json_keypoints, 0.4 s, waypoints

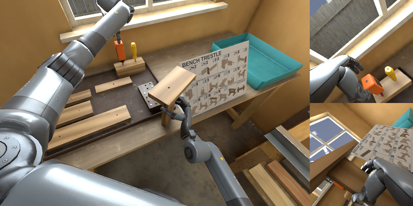R 488 65 1005, 38 93 2, 93 -38 1, 63, tips 17 7 124, 27 87 125, 6 87 125, -16 88 121. L 766 426 1101, 0 0 -100, -76 -65 1, 62, tips 17 -8 124, 27 -85 125, 6 -86 124, -16 -87 121. Base. Camera 119 21 1499, 57 17 -80, 29 -96 0
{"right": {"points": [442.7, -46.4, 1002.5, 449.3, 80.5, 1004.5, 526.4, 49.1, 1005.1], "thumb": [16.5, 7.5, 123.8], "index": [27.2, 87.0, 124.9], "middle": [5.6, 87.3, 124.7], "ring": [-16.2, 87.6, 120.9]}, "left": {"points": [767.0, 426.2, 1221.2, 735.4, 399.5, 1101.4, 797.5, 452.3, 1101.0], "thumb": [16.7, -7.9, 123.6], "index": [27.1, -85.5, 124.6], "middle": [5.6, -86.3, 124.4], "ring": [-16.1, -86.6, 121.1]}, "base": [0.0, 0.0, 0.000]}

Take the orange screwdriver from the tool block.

{"right": {"points": [443.2, -46.9, 997.6, 456.6, 77.1, 998.7, 520.0, 51.4, 998.5], "thumb": [20.5, 55.5, 110.8], "index": [27.2, 58.9, 120.8], "middle": [4.6, 70.4, 121.7], "ring": [-19.2, 80.5, 121.0]}, "left": {"points": [767.8, 425.3, 1191.2, 736.9, 400.4, 1070.8, 799.7, 453.2, 1071.7], "thumb": [16.7, -7.4, 123.0], "index": [26.8, -85.6, 124.6], "middle": [5.6, -86.4, 124.4], "ring": [-16.5, -86.4, 121.1]}}
